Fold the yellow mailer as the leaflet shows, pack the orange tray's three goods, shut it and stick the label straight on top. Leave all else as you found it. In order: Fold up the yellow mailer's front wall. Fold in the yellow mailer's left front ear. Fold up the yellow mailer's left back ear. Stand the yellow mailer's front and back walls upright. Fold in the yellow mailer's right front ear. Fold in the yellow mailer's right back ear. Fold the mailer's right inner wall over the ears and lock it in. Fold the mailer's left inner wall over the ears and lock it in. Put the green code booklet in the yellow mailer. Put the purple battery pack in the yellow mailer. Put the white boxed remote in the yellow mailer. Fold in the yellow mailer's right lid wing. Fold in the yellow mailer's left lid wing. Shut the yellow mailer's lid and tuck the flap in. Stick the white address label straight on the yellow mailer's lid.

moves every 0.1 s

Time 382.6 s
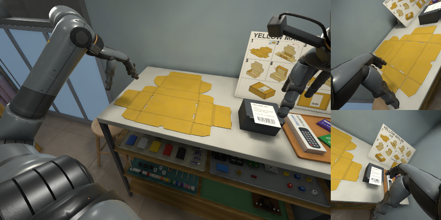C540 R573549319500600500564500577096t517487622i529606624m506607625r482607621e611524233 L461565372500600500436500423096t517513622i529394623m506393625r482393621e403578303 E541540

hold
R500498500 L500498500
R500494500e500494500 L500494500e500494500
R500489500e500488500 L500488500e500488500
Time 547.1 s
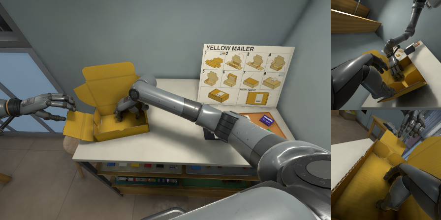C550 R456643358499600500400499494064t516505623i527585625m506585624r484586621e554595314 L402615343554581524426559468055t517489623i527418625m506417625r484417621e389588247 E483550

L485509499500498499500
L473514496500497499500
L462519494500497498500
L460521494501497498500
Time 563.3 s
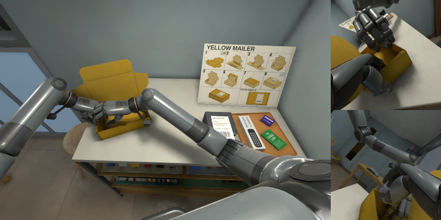C550 R438622335432572485430431482030t517524623i526570625m506570625r485570621e557611296 L422639351500600500403500477034t517478624i526428625m506428624r485427621e397587261 E483550

R508494501 L500500500500498500500t500494500i500505500m500504500r500504500
R518487504 L500500501500495500500
R530480507 L501499501500493500500t500494500i500505500m500504500r500504500
R538476509500501500500 L502499501500492500500i500504500m500504500r500504500
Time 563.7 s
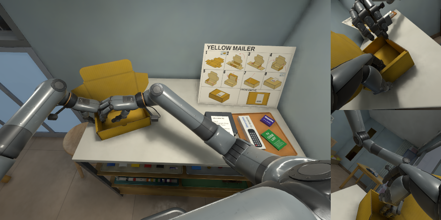C550 R448615337432572486430431482030t517524623i526570625m506570625r485570621e563610296 L422639351500600500405500469024t517472624i525433625m506432624r485432621e397588259 E483550

R540481508499504497500e533493498 L501500500500493500500t500496499m500501500
R538488507499508494500 L500500500500495500500t500498500i500502500m500501500r500501500
R535494506499511491500 L500500500t500495500i499505500m500504500r500504500
R532498504499512490500 L502500500i500505500
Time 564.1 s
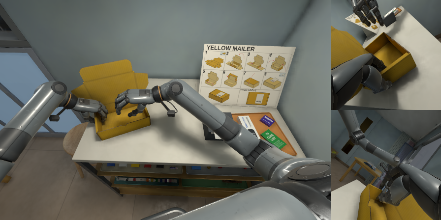C550 R464611340439579493421439493030t517524623i526570625m506570625r485570621e577608294 L422639352500600500407500463016t517468624i525437625m506435624r486435621e396589258 E483550

R530501503499513490500 L508500498t500495500i499506500m500505500r500504500
R530502503499514489500 L515500494500502500500t500500499i499506500m500505500r500504500
R530501504499514489500 L519500492500503500500t500501500i499506500m500505500r500504500
R530501504499513489500 L521500492500503500500i500501500m500505500r500504500
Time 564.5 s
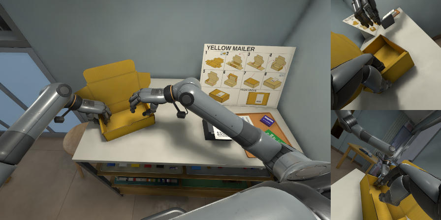C550 R478612342452588504413452512030t517524623i526570625m506570625r485570621e589605289 L429639349500600500406500466010t516469624i524443625m506441624r486440621e396590256 E483550

R529502504499513489500 L521500492500503500500m500505500r500504500
R528501504499513490500 L520500492500502500500m500505500r500504500
R522501503500510492500 L519500493500502500500m500505500r500504500
R514501502500506495500 L516500494500502500500m500503500
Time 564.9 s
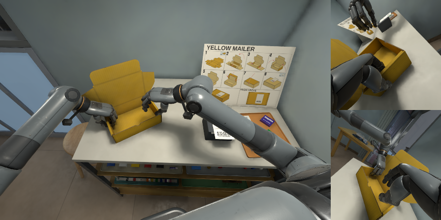C550 R489613344465593510411464527030t517524623i526570625m506570625r485570621e596602285 L438639346500600500405500469009t516470624i524442625m506447625r487445621e397592255 E483550

R507501501500503497500 L509500496t500499500m500499500r500499500
R502500500 Lt500501500m500497500r500497500
Li500499500m500496500r500496500
Lt500502500i500498500m500496500r500496500
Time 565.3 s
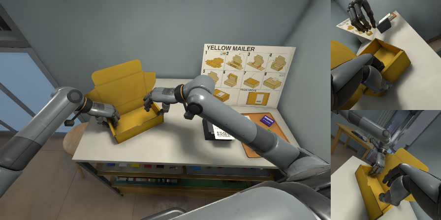C550 R491613344467594510411466529030t517524623i526570625m506570625r485570621e597602284 L439639345500600500405500470012t516471624i525441625m506444625r486442621e397592254 E483550

L500500500t500503500i500497500m500496500r500496500
Lt500505500i501492500m500492500r499493500
Lt500508500i501489500m500488500r499491500
Lt501505500r499491500
